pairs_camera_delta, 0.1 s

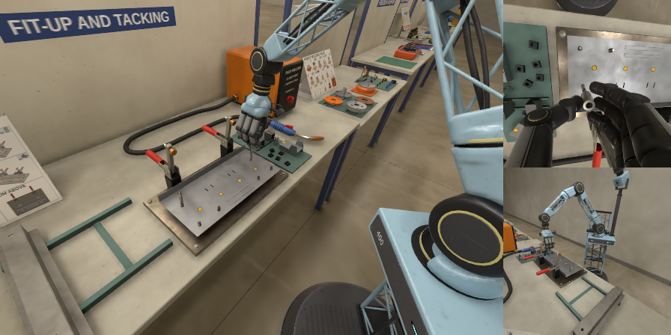R 6 -111 886, -15 83 54, -64 33 -69, 15, tips 0 -18 175, 30 12 176, 0 20 179, -30 12 176. Base. Camera 1433, 5 -77 -64

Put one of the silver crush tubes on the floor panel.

position x=-1 y=+11 z=+10 grip=-15 thumb thumb_x=+0 thumb_y=+8 thumb_z=-3 index index_x=+0 index_y=+0 index_z=+0 middle middle_x=+0 middle_y=-11 middle_z=-4 ring ring_x=+0 ring_y=+0 ring_z=+0 | base forward=+0 left=+0 turn_left=+0.0
